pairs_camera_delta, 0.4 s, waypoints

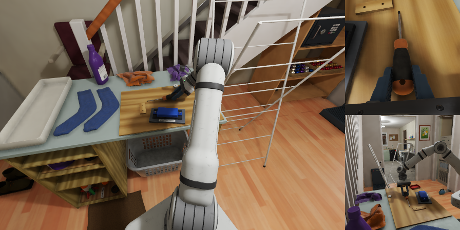R 7 -106 866, -70 56 44, -11 -69 71, 28. Camera 567, 0 -71 -70

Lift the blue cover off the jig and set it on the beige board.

position x=+1 y=+4 z=+3 rotation rx=+0.0 ry=+0.3 rz=-0.2 grip=+17
